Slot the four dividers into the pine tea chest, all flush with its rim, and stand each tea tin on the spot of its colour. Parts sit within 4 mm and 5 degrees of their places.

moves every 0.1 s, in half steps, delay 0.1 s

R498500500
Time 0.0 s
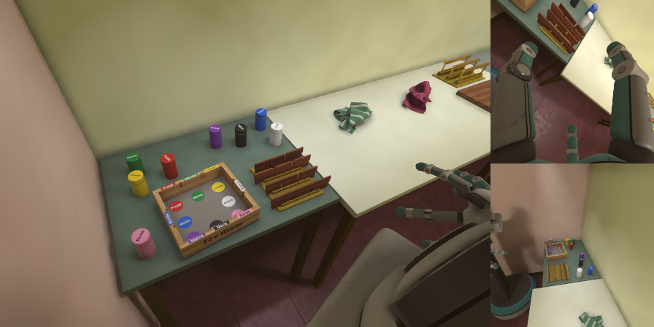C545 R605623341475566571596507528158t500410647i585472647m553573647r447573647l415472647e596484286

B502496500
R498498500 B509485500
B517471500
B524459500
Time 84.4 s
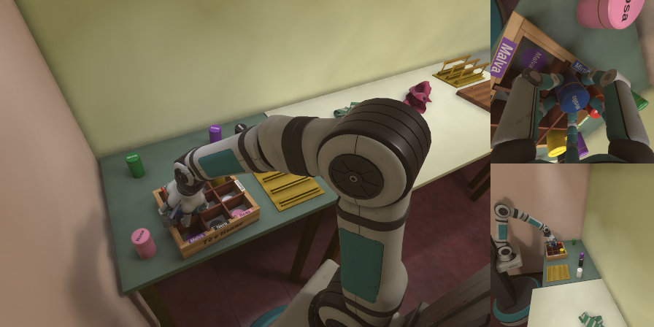C545 R454673374472594522476471593060t500463646i536488646m523532646r478531647l464488647e537555309

R500458502t500499500
R497436505t500501500
R485432519500502500500m500499500
R461446543
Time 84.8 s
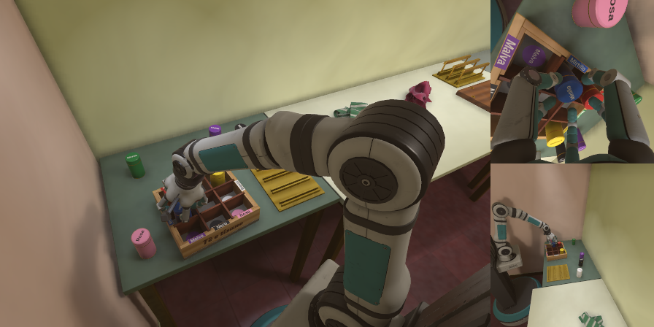C545 R454665374472594522476471593061t500461646i536488646m522531646r478531647l464488646e540554307

R438468566500504500500
R427488580
R425496584500502502500
R425498584500502502500
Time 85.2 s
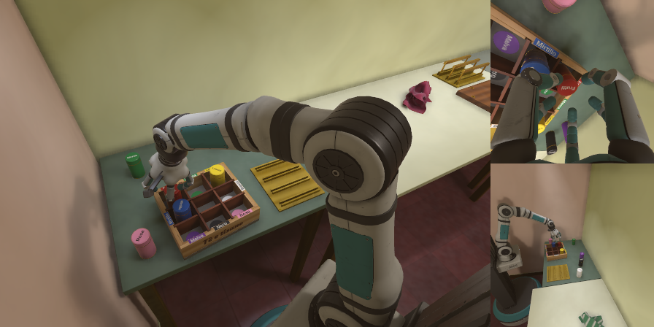C545 R440658389473594522478472593060t500462646i536488646m522531646r478531647l464488646e527559317

R425498584502504502500
R425498584
R425498582503502504500
R425496582503502504500
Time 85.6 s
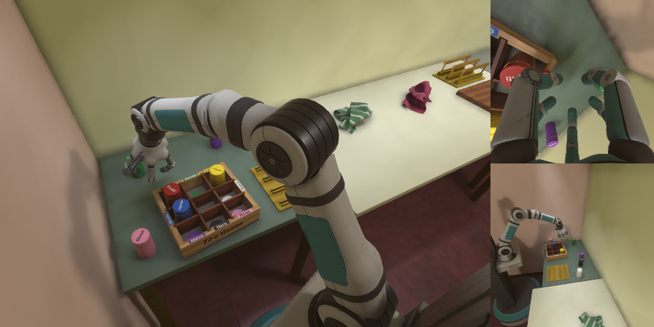C545 R425658404473594523480471594060t500462646i536488646m522531646r478531647l464488646e516567327

R427498580
R432502575502502502500
R442510565
R454522553
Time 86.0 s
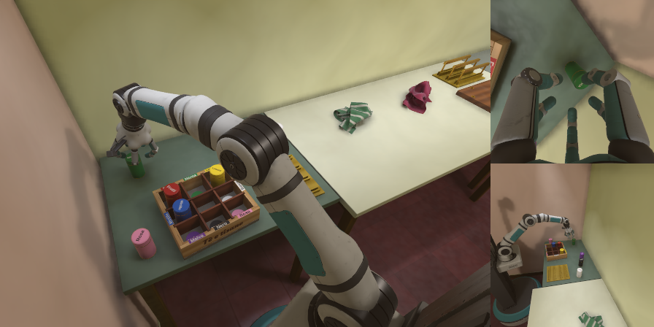C545 R408659423473593524482471594060t500462646i536488646m522531646r478531647l464488646e500589343

R468530536
R483528519
R495518507
R502508502
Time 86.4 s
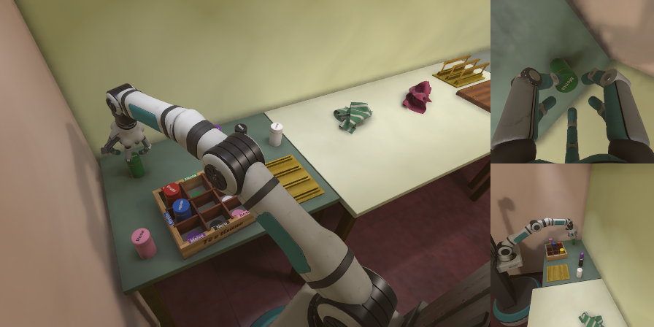C545 R401665429473593524482470594060t500462646i536488646m522531646r478531647l464488646e495599347

R504500499500502502500
hold
R502496500
R502506500
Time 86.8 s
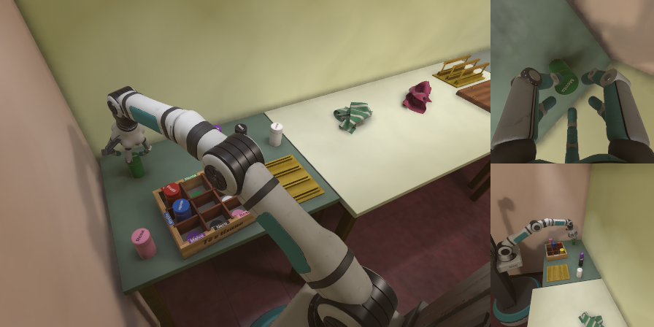C545 R401665429472593525483470594060t500462646i536488646m522531646r478531647l464488646e496599347

R502520500
R502534500
R502538500
R502534500
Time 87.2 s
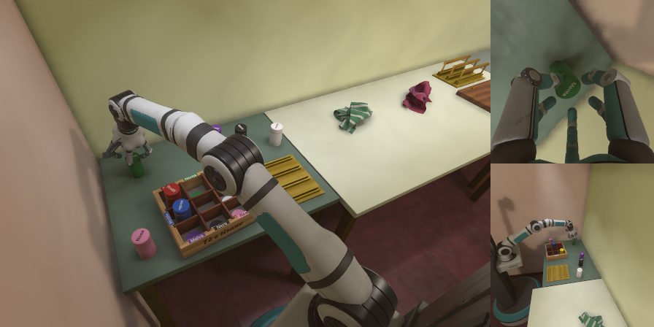C545 R401671429472593525483470594060t500462646i536488646m522531646r478531647l464488646e495600347

R504524499
R504516499t500502500i498501500m499498500r502497500l502501500
R504510499t500505500i496502500m497497500r503496500l505501500
R502508500m497497500r503496500
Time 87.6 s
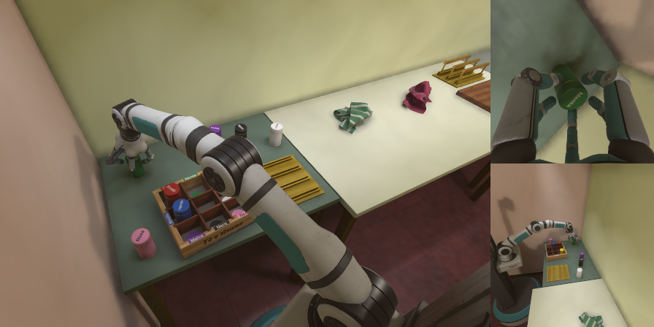C545 R401676429472593525483470594059t500463646i535488646m522530646r478531647l464488646e495601348

Rt500505500i495501500m497497500r503495500l505501500
Rt500505500i495501500m497496500r503495500l505502500
Rt500499500m501500500r503495500l500501500
Rt500501500i499500500m499499500r501498500l501501500
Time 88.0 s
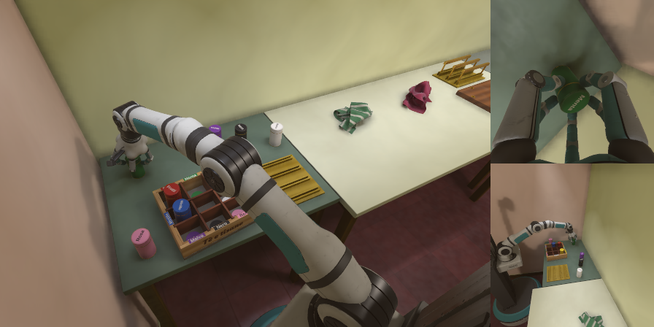C545 R401677429472593525483470594050t500468647i530490647m520528647r481526647l469490647e494601348

R504492501t500506498i493502497m495493497r505493496l508503497
R504480501t500512495i486505493m490486493r509487492l516505493
R508460497500498500500t500516493i480507490m487482490r513483489l521506490
R521436490500494500500i481507491m488484492r512484491
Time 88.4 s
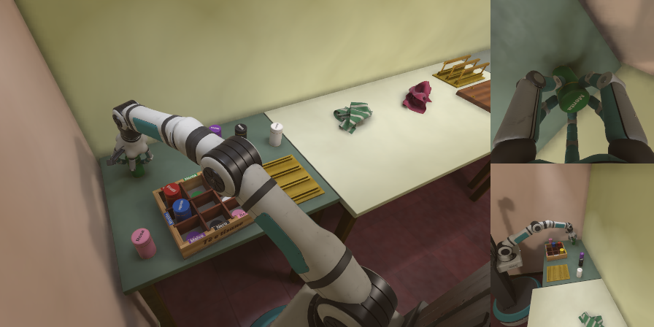C545 R401676430472593525483470594047t500468647i529490646m519527646r482524647l470490647e495601348

R541424481500492500500l519506491
R566428470500492500500
R581446461500492500500
R590462456500494500500
